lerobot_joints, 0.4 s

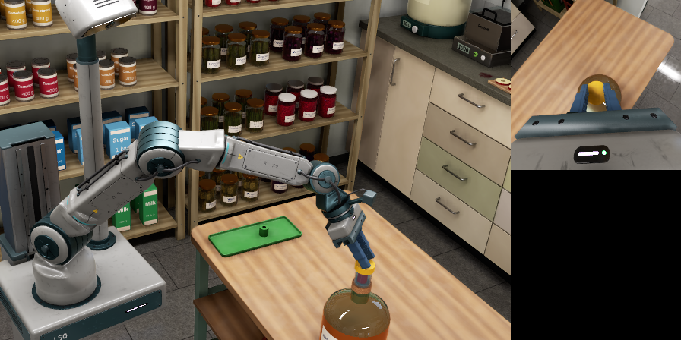R joints -33 38 31 76 -44 43 -134, 532 528 1131, 48 33 -81, 54 -84 -1, 27. Torso joints 554. Base. Camera 1417 -491 2107, -69 53 -50, 58 81 6
{"j1.pos": -32.6, "j2.pos": 37.6, "j3.pos": 30.8, "j4.pos": 75.7, "j5.pos": -44.3, "j6.pos": 43.1, "j7.pos": -134.4, "grip.pos": 25, "t1.pos": 554.1, "forward.pos": 0.0, "left.pos": 0.0, "turn_left.pos": 0.0}

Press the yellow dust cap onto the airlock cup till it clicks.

{"j1.pos": -32.0, "j2.pos": 36.7, "j3.pos": 31.7, "j4.pos": 75.0, "j5.pos": -43.1, "j6.pos": 45.0, "j7.pos": -135.8, "grip.pos": 25, "t1.pos": 552.7, "forward.pos": -0.2, "left.pos": 0.0, "turn_left.pos": 0.0}
